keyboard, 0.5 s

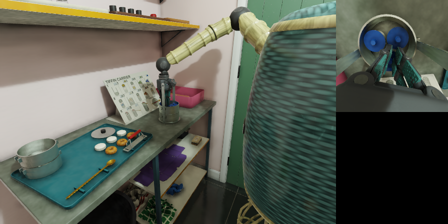R -25 355 1057, 3 100 -4, -81 0 -59, 12. Base. Camera 471, -1 37 93, 100 3 0

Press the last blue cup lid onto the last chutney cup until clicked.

> f19 x4
